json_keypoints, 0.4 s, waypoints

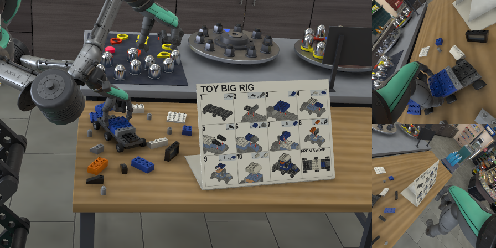R 500 -131 416, 0 0 -100, 96 29 0, 36, tips 15 12 112, 15 82 114, 6 43 74, -10 40 66, -21 39 59. L 414 180 53, 1 -1 -100, -89 -45 0, 39, tips 15 -9 124, 15 -82 125, 7 -45 63, -10 -42 56, -22 -42 51. Base. Camera 344 -1588 969, 14 88 -46, 99 -12 8
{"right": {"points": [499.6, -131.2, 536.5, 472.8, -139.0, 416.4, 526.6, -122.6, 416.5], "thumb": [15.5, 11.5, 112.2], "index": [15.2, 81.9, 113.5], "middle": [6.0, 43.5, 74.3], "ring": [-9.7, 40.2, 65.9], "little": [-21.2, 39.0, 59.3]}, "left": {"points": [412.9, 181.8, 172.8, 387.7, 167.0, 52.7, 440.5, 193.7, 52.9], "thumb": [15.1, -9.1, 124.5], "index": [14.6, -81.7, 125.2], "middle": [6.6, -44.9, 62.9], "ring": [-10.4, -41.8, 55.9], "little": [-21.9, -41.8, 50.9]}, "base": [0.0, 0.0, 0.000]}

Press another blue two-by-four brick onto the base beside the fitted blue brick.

{"right": {"points": [499.9, -131.1, 536.4, 472.8, -138.9, 416.3, 527.1, -122.4, 416.4], "thumb": [15.4, 11.5, 112.2], "index": [15.3, 82.5, 113.2], "middle": [6.1, 43.5, 74.4], "ring": [-9.8, 40.6, 65.7], "little": [-20.8, 38.6, 58.8]}, "left": {"points": [414.4, 181.7, 164.9, 394.8, 170.3, 45.1, 433.7, 189.9, 44.8], "thumb": [19.1, -50.1, 114.5], "index": [19.6, -42.4, 114.2], "middle": [6.6, -45.0, 62.8], "ring": [-10.6, -42.1, 55.7], "little": [-21.5, -41.8, 50.7]}, "base": [0.0, 0.1, 0.000]}
